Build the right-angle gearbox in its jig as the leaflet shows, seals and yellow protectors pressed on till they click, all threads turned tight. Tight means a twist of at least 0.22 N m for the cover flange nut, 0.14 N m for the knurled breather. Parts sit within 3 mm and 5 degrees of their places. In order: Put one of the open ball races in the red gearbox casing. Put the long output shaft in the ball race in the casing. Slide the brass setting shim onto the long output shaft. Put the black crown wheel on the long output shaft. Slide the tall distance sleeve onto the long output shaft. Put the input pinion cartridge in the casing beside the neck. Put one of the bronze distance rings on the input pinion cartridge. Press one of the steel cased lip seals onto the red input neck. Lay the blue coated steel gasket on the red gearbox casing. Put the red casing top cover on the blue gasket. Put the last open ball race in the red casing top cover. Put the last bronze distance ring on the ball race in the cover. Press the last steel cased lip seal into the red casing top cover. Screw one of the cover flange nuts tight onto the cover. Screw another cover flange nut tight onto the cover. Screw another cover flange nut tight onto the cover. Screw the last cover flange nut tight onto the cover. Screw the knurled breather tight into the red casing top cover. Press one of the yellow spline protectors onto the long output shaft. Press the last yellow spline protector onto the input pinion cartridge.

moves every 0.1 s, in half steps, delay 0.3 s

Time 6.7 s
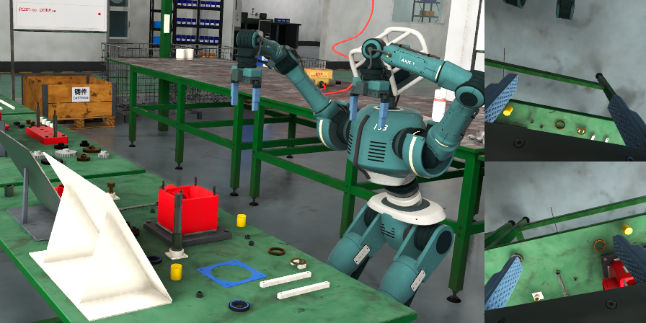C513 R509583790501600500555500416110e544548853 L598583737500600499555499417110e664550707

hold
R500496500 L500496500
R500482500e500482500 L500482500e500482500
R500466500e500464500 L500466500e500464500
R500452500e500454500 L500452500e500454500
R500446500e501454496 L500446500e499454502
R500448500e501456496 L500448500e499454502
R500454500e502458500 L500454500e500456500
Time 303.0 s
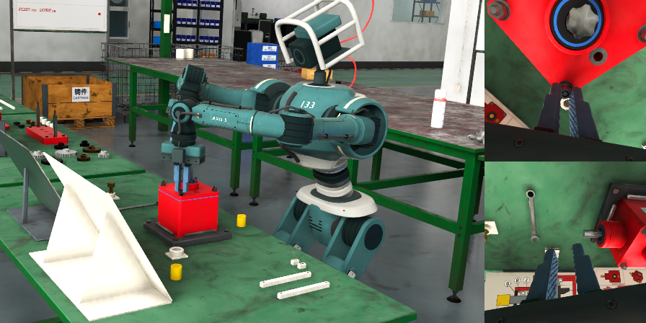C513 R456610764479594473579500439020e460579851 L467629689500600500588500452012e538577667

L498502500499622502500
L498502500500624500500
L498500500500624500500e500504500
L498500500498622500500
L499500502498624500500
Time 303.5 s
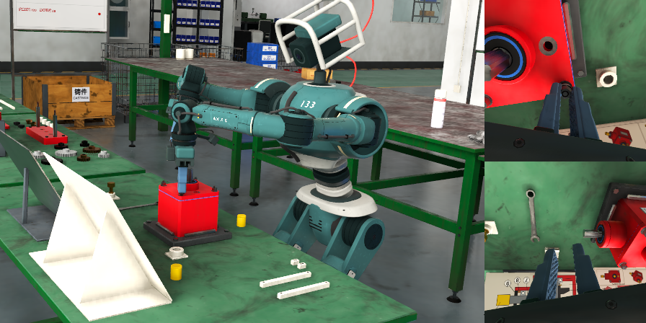C513 R456610764479594473579500439020e460579851 L467629689499600500507500400012e539577666

L499500502500624500500e499500502
L499500502500622500500
L499500502500622502500
L499500502500624502500e498498500
L499500502500624500500
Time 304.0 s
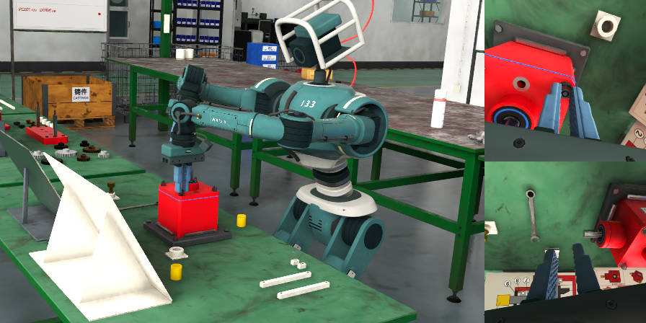C513 R456610764479594473579500439020e460579851 L467629689500600500408500460012e538578667

L499502502500624500500
L500502502500624502500e500504498
L500502502500622502500
L500502502500624500500e500498500
L500502502500622500500
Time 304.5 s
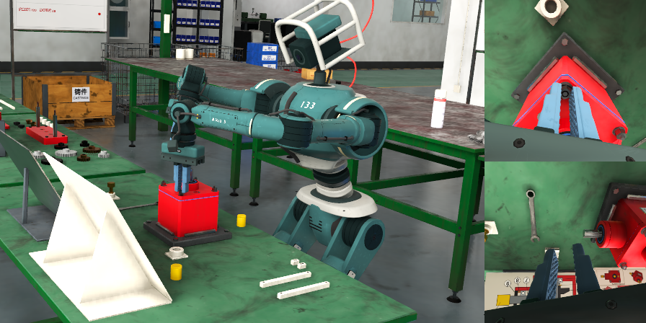C513 R456610764479594473579500439020e460579851 L467630689500600500424500565012e538579667

L500502500500596500500
L500500500500550500500
hold
hold
hold
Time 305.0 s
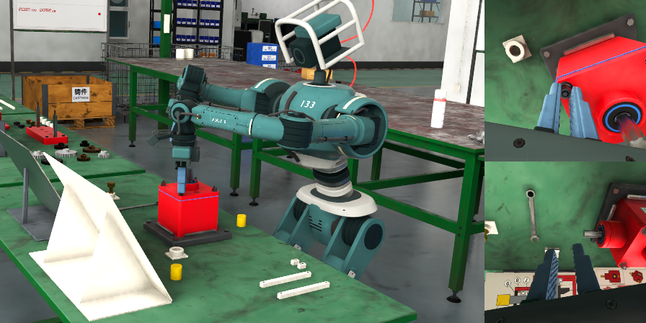C513 R456610764479594473579500439020e460579851 L466630689500600499511501599012e538579667

L500500500500500500510
L500500500500500500508
hold
hold
L500500500500474500500
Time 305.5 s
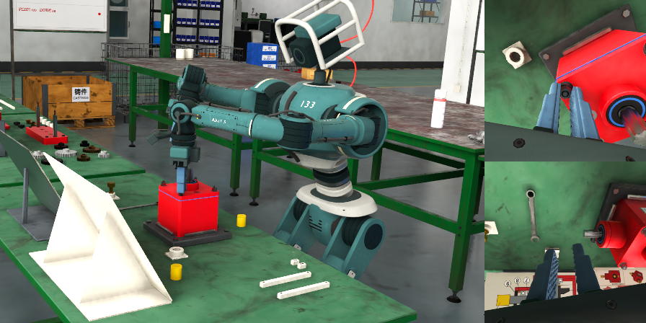C513 R456610764479594473579500439020e460579851 L467630689500600500513500599021e538579667

L500500500500428500500e502496500
L500500500500392500500
L500500500500380500500
L500502500500380500500e500498500
L500502500500380500500
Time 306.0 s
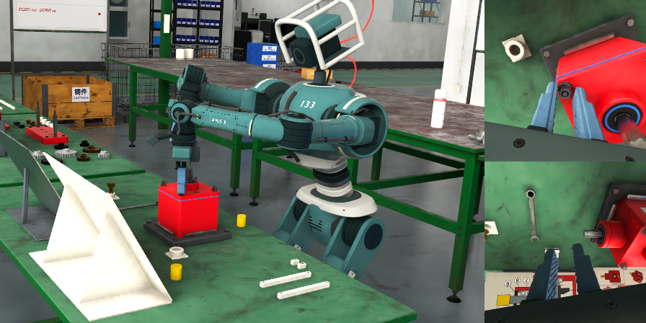C513 R456610764479594473579500439020e460579851 L467630689500600500490500600020e538579667

L500498500500380500500
L500500500500380500500e502496500
L500500500500380500500
L500500500500380500500
L500500500502380500500
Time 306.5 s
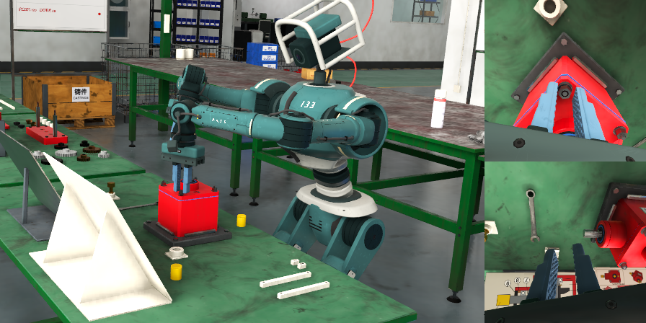C513 R456610764479594473579500439020e460579851 L467630689500600500407500537020e538579667

L500500500500380500500e502494500
L500500500500380500500
L498500500500380500500
L500500500502380500500
L500500500500380500500e502494500
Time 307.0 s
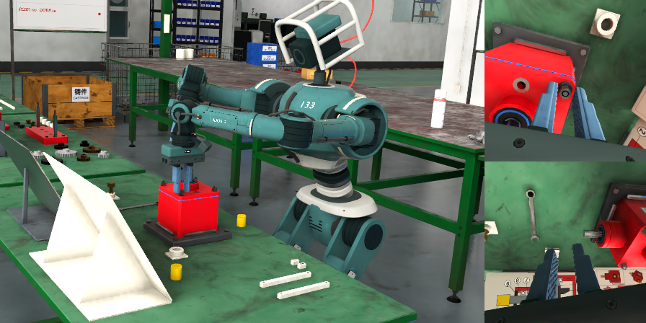C513 R456610764479594473579500439020e460579851 L466630689500600499432499427020e538577667

L500500500500380500500
L500500500500380500500
L500500500502380500500e502496500
L500500500500380502500
L500498500500380502500
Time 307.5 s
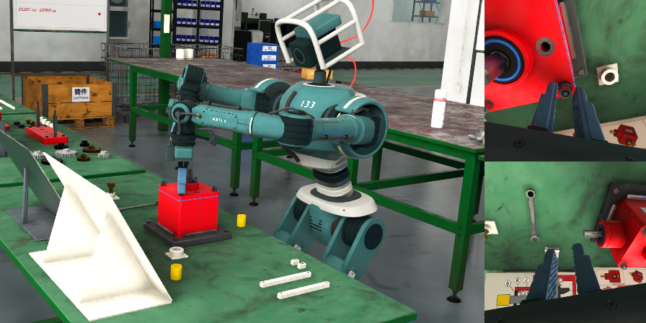C513 R456610764479594473579500439020e460579851 L466630689500600499533500406020e538577667

L500500500502382500500
L500500500502380500500e499492502
L500500500500380500500
L500500500500406500500
L500500500500452500500
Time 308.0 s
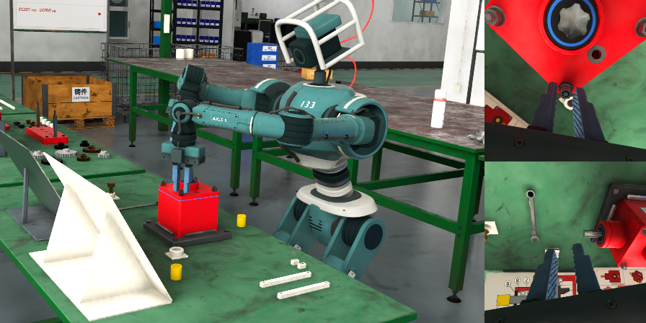C513 R456610764479594473579500439020e460579851 L466630689500600500599500486020e539576667

hold
hold
hold
L500500500500500500480
hold
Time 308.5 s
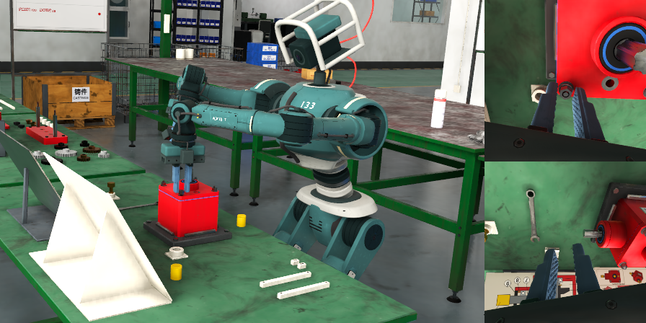C513 R456610764479594473579500439020e460579851 L466630689500600499592501539020e538576667

hold
hold
L500500500500526500500
L500500500500572500500
L500500500500606500500e503502497
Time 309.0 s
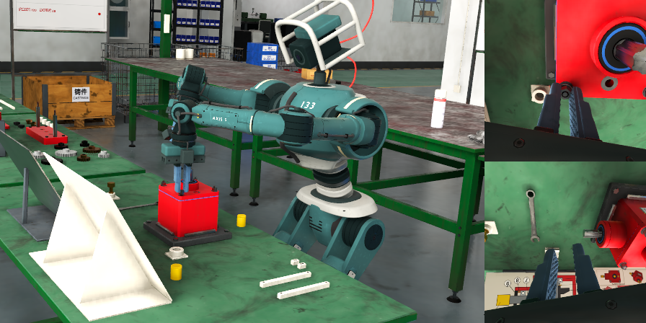C513 R456610764479594473579500439020e460579851 L466630689500600499592501539012e539576667

L500500500500618500500
L498500500500622500500
L498500500500622500500e502502500
L498500500498620500500
L498500500498620500500
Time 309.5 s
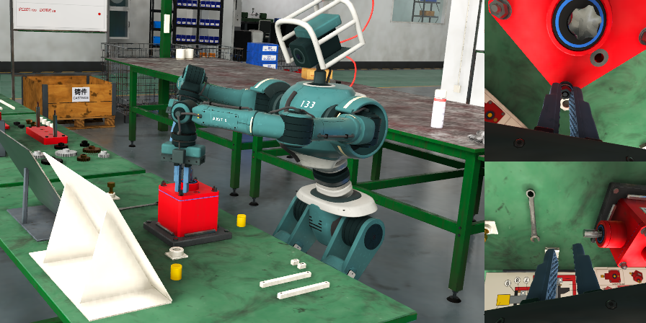C513 R456610764479594473579500439020e460579851 L467630689500600500588500453012e539577667

L498500500500620500500e502502500
L498500500500620500500
R500500500 L498500500500620500500e499498502
L498500500500620500500
L498500500500620502500
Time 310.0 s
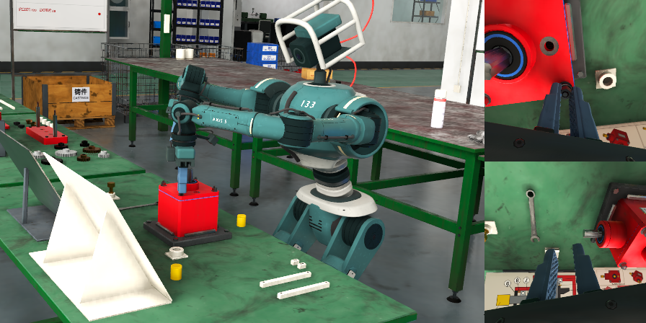C513 R456610764479594473579500439020e460579851 L467630689500600500499500400012e539578666

L499500502499620502500e501500498
L499500502498620500500
L499500502500620500500
L499500502500620500500e499500502
L499500502500620500500
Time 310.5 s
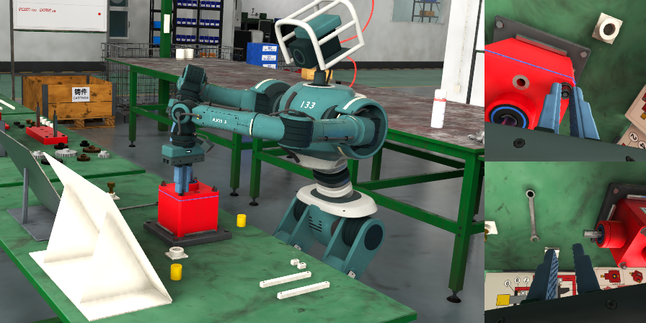C513 R456609764479594473579500439020e460579851 L467630689500600500411500454012e538578667

L499500502500620500500
L499500502500620502500e498498500
L500500502500620502500
L500500502498622500500
L500500502500620500500e500498500
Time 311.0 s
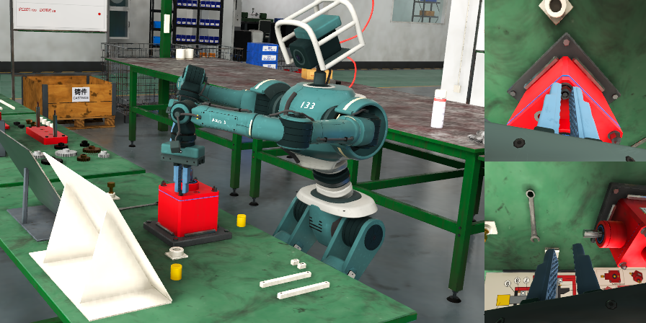C513 R456610764479594473579500439020e460579851 L466630689500600500418500557012e538578667

L500500502500620500500
L500500502500594500500
L500500502500548500500
hold
hold
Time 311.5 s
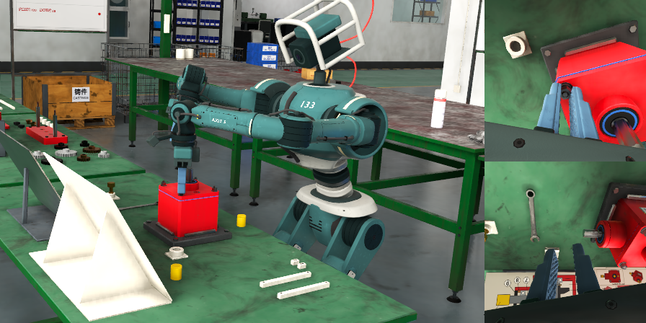C513 R456610764479594473579500439020e460579851 L466630689500600499507501600012e538579667

L500500500500500500510
L500500500500500500508
hold
hold
L500500500500492500500
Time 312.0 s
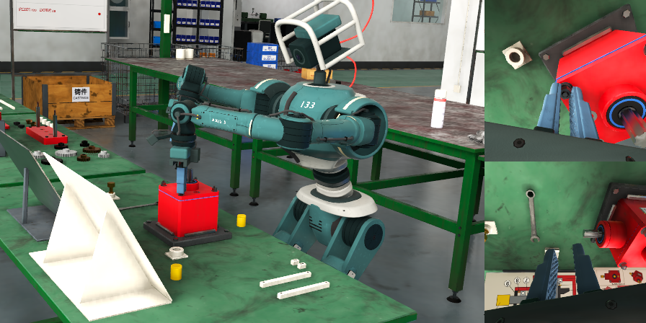C513 R456610764479594473579500439020e460579851 L466630689500600499513501599020e538579667

L500500500500452500500
L500500500500408500500
L500500500500384500500e502496500
L500500500500380500500
L500500500500380500500
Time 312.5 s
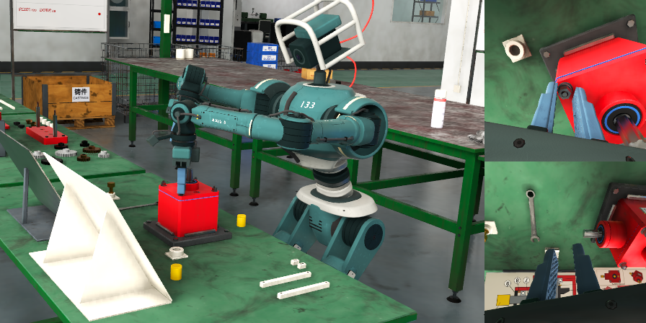C513 R456610764479594473579500439020e460579851 L466630689500600499490501600020e538579667

L500500500500380500500e502494500
L500500500500380500500
L500500500500380502500
L500500500502380501500
L500500500502380500500e500498500
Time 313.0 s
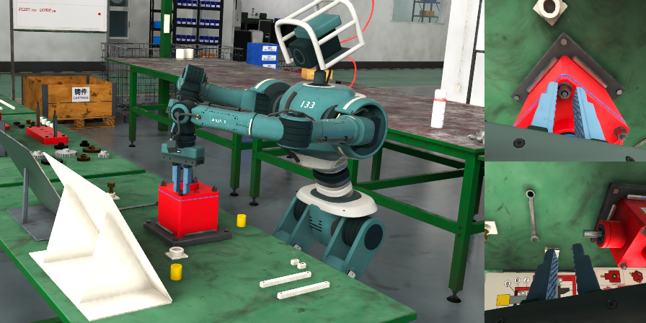C513 R456610764479594473579500439020e460579851 L466630689500600499404500527020e538578667

L500500500501380498500
L500500500500380500500
L500500500500380500500e500496500
L500500500500380500500
L500500500500380500500
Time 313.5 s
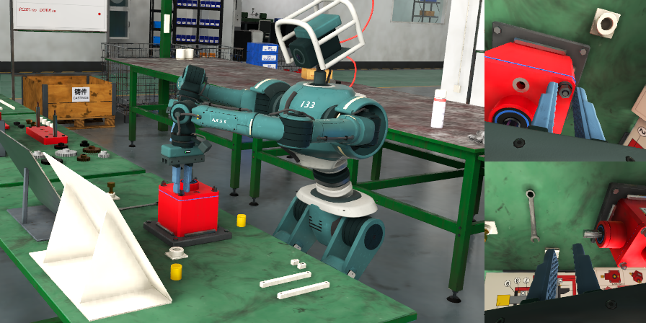C513 R456610764479594473579500439020e460579851 L466630689500600500431500427020e538578667

L500500500502380500500e502494500
L500500500502380500500
L500498500500380500500
L500500500500380500500
L500500500500380500500e504494499
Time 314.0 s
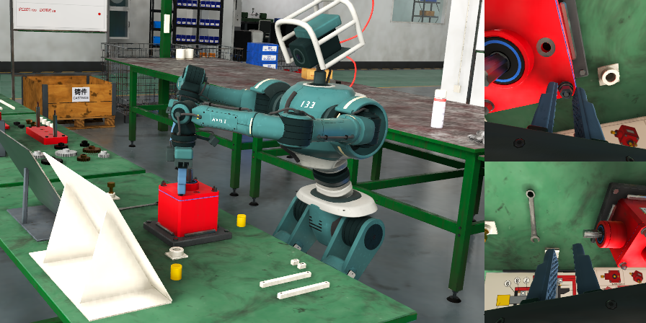C513 R456610764479594473579500439020e460579851 L466630689500600500533500406020e538577667

L500500500502380500500
L500500500500380502500
L500502500500380500500
L500500500500388500500e499494502
L500500500500428500500
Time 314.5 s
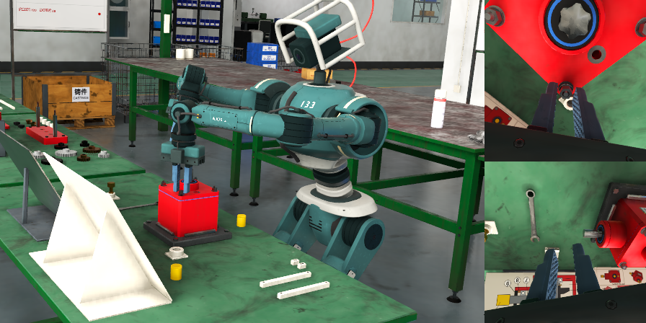C513 R456610764479594473579500439020e460579851 L466630689500600499599500486020e538577667

hold
hold
hold
L500500500500500500480
hold
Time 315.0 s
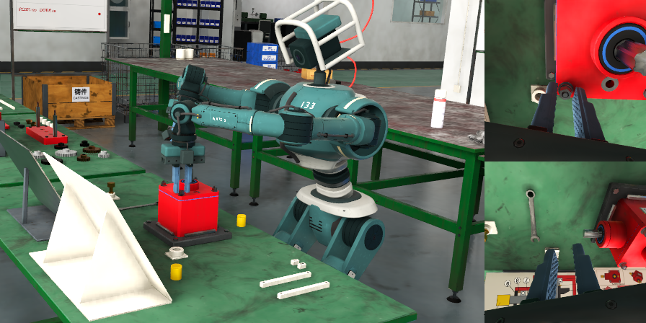C513 R456610764479594473579500439020e460579851 L466630689500600499592501538020e538576667

hold
hold
L500500500500508500500
L500500500500548500500
L500500500500592500500
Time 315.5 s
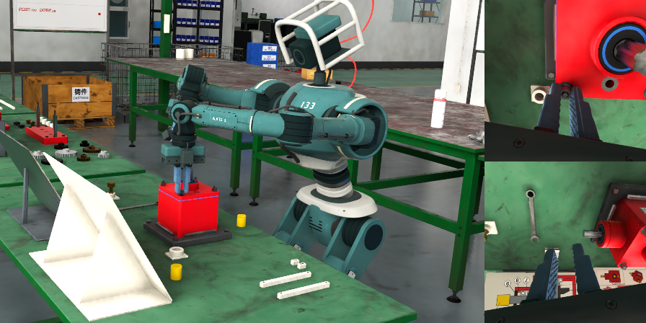C513 R456610764479594473579500439020e460579851 L466630689500600499592501538012e538576667

L500500500500616500500e503502497
L500500500500620500500
L498500500500620500500
L498500500500620500500e502502500
L498500500500620500500
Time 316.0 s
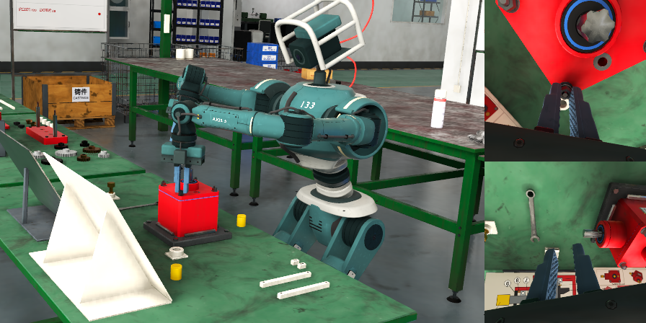C513 R456610764479594473579500439020e460579851 L467630689500600499593500463012e539577667

L498500500498620500500
L498500500498620500500e502500500
L498500500500620500500
L498500500500620500500
L498500500498620500500e502500500
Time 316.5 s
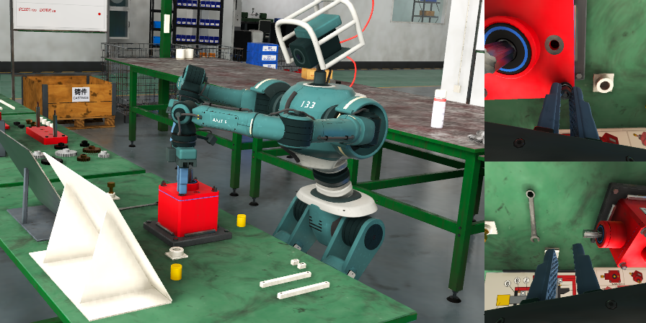C513 R456610764479594473579500439020e460579851 L467630689500600500510500401012e539578666

L499500502500620502500
L499500502500620500500
L499500502498620500500e499498502
L499500502500620502500
L499500502500620500500
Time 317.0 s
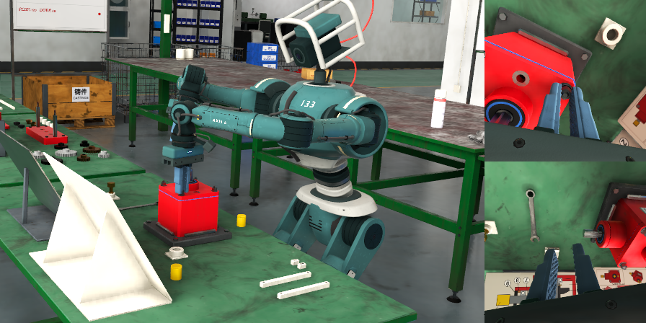C513 R456610764479594473579500439020e460579851 L467630689500600500417500445012e538579667

L499500502500620500500e499500502
Re500498502 L499500502500620502500
L499500502500622502500
L500500502500620500500
L500500502500620500500
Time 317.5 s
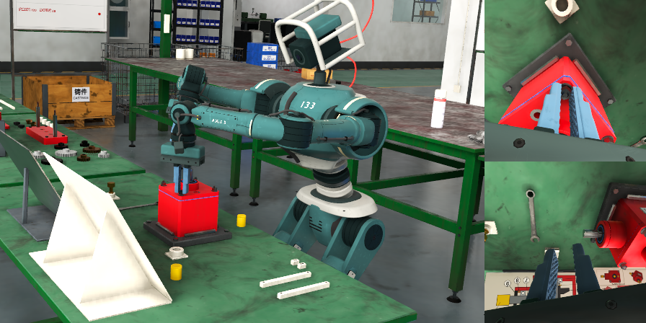C513 R456610764479594473579500439020e460579851 L466630689500600500412500548012e538578667

L500500502500620500500e502496500
L500500502500612502500
L500500502500572502500
L500500500500528500500
hold
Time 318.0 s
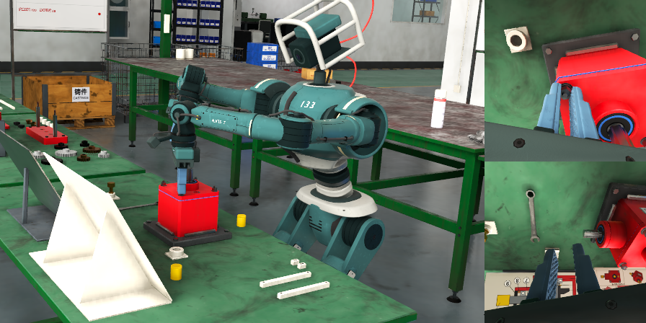C513 R456610764479594473579500439020e460579851 L466630689500600500491500600012e538579667

L500500500500500500500
L500500500500500500510
L500500500500500500508
hold
hold
L500500500500492500500
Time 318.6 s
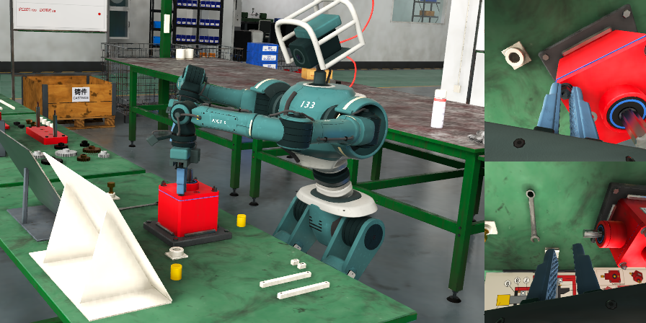C513 R456610764479594473579500439020e460579851 L466630689500600500513500599018e538579667

L500500500500452500500
L500500500500408500500
L500500500500384500500e502494500
L500500500500380500500
L500498500500380500500
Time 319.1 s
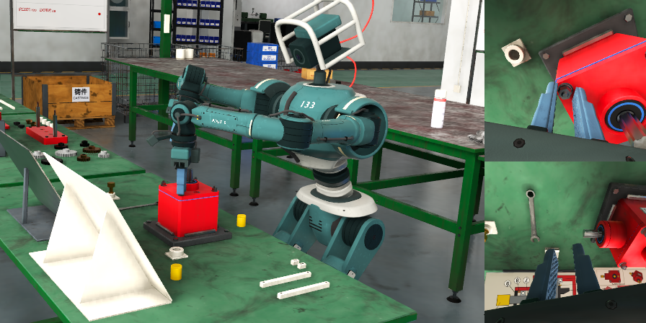C513 R456610764479594473579500439020e460579851 L466630689500600500500500600020e538579667

L500500500502380500500
L500500500502380500500e500496500
L500500500500380500500
L500500500500380500500
L500500500500380500500
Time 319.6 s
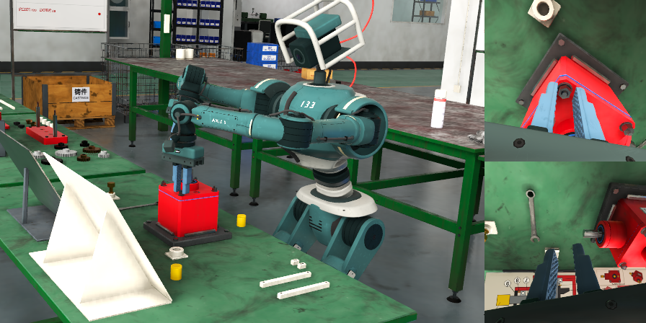C513 R456610764479594473579500439020e460579851 L466630689500600500407500537020e538579667

L500500500500380500500e502494500
L500500500502380500500
L500500500502380500500
L500500500502380500500
L500500500500380500500e502494500
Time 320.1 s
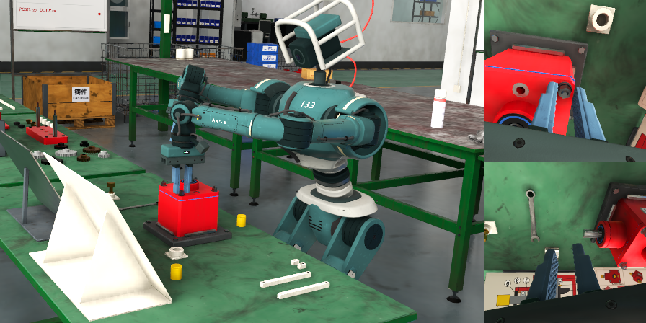C513 R456610764479594473579500439020e460579851 L466630689499600499424499435020e539578667

L500500500500380500500
L500500500500380500500
L500500500502380500500
L500500500502380500500e502496500
L500500500500380500500
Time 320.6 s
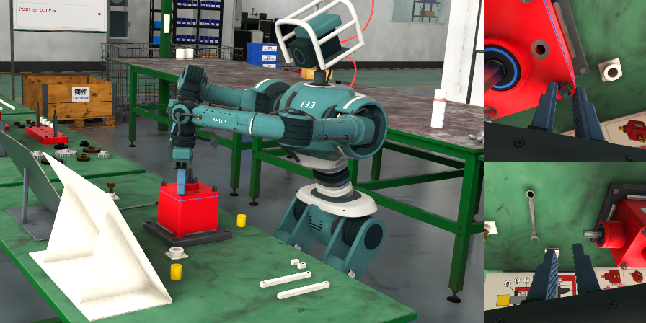C513 R456610764479594473579500439020e460579851 L466630689499600499523500403020e538578667

L500500500500380500500
L500500500500380500500e504494499
L500500500500380500500
L500498500500388502500
L500500500500428500500
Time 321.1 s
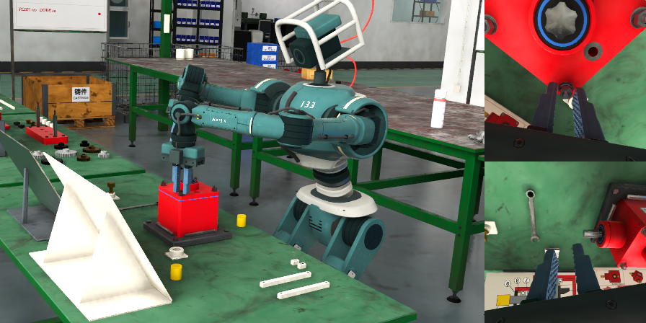C513 R456610764479594473579500439020e460579851 L466630689500600499597500475020e538577667

L500500500500472500500
hold
L500500500
L500500498500502500480
hold
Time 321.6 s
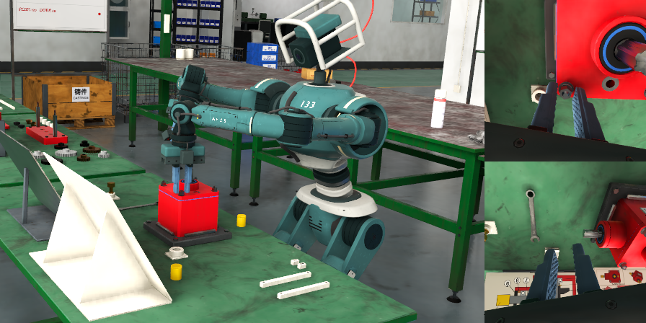C513 R456610764479594473579500439020e460579851 L466630689500600499592501539020e538577667

L500500500
hold
L500500500500508500500
L500500500500548500500
L500500500500592500500e500496500
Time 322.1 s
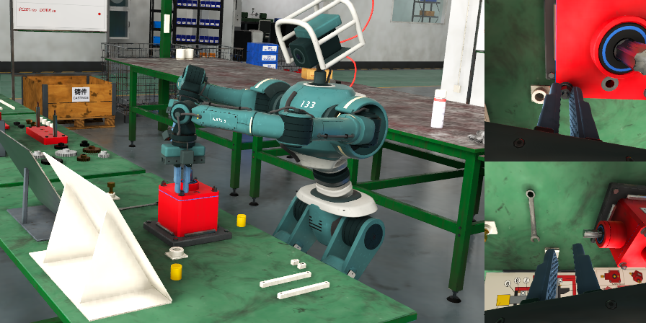C513 R456610764479594473579500439020e460579851 L466630689500600499592500538012e538577667

L500500500500614500500
L500500500500618500500
L498500500500620500500
L498500500500620500500e502502500
L498500500500620500500
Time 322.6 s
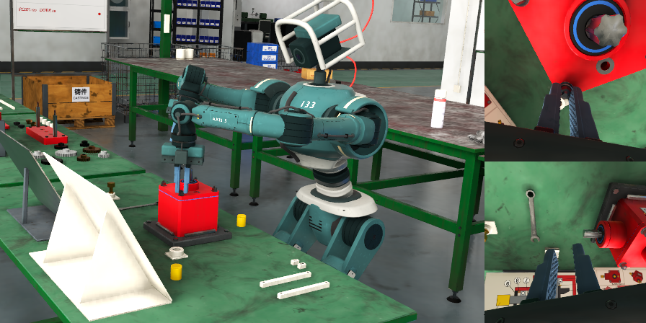C513 R456610764479594473579500439020e460579851 L467630689500600499596500474012e539577667

L498500500500620500500e502500500
L498500500500620500500
L498500500500620500500e502500500
L498500500500620502500
L498500500499620502500
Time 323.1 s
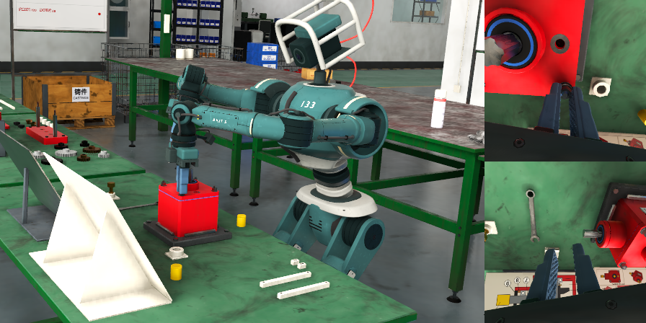C513 R456610764479594473579500439020e460579851 L467630689500600500521500402012e539578666

L498500500498620500500e499500502
L499500502500620500500
L499500502500620500500
L499500502500620500500e502500500
L499500502500622500500
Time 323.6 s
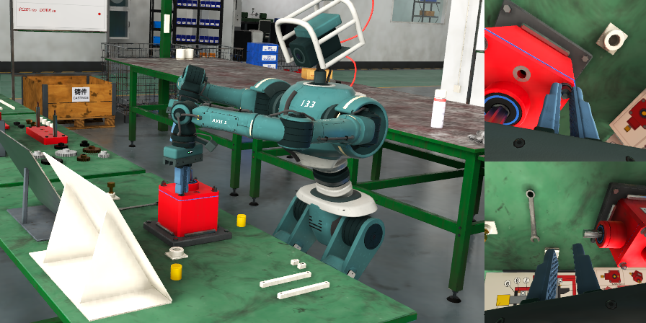C513 R456610764479594473579500439020e460579851 L467630689500600500423500436012e538578667

L499500502500622500500
L499500502500620502500e498500500
L499500502500620502500
L500500502500620502500
L500500502500620500500e502498500
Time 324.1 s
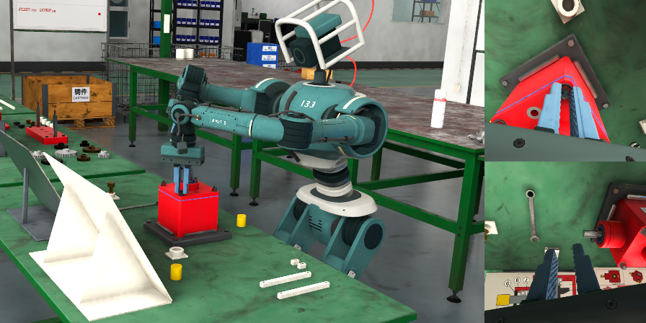C513 R456610764479594473579500439020e460578851 L467630689500600500408500539012e538579667

L500500502500620500500
L500500502500614500500
L500500502500572500500
L500500500500528500500
hold
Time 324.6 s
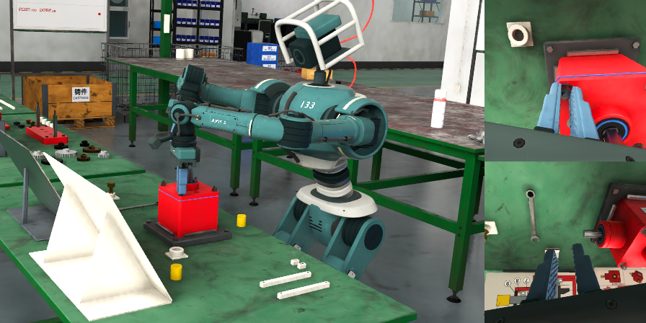C513 R456610764479594473579500439020e460579851 L466630689500600500491501600012e538579667

hold
L500500500500498500510
L500500500500498500508
hold
hold
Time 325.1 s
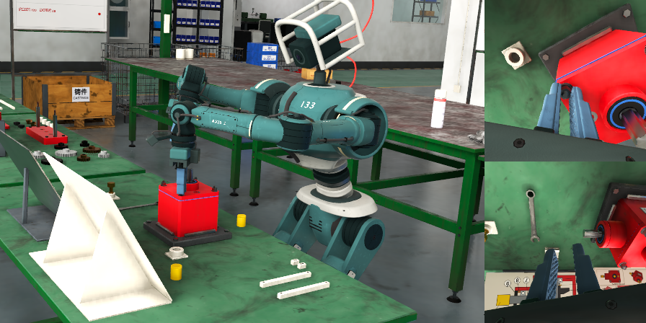C513 R456610764479594473579500439020e460579851 L466630689500600500513500599012e538580667

L500500500500492500500
L500500500500452500500e500496500
L500500500500408500500
L500500500500384500500e502492500
L500502500500380500500
